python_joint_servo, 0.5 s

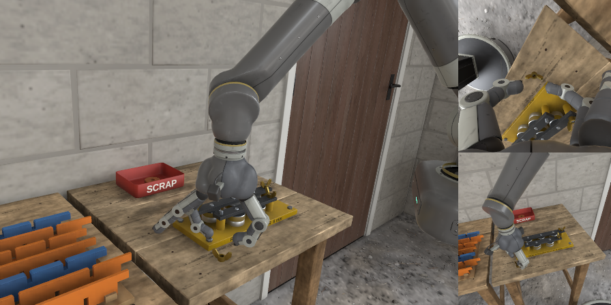R joints -20 32 13 109 -23 47 21, 507 260 47, 0 0 -100, 100 9 0, 40, tips 0 -33 158, 30 125 157, 0 30 160, -30 124 158. Torso joints 707. Base. Camera 271 875 436, 34 -89 -30, -92 -38 7
arm.servo_j([-0.346, 0.563, 0.221, 1.899, -0.394, 0.814, 0.370])
arm.gripper.move(0.040)
arm.move_thumb(0.000, -0.033, 0.158)
arm.move_index(0.030, 0.125, 0.157)
arm.move_middle(0.000, 0.030, 0.160)
arm.move_ring(-0.030, 0.124, 0.158)
torso.move(0.707)
base.move(0.000, 0.000, 0.000)

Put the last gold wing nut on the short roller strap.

arm.servo_j([-0.355, 0.602, 0.212, 1.905, -0.393, 0.761, 0.390])
arm.gripper.move(0.039)
arm.move_thumb(0.000, -0.032, 0.158)
arm.move_middle(0.000, 0.031, 0.160)
arm.move_ring(-0.030, 0.125, 0.156)
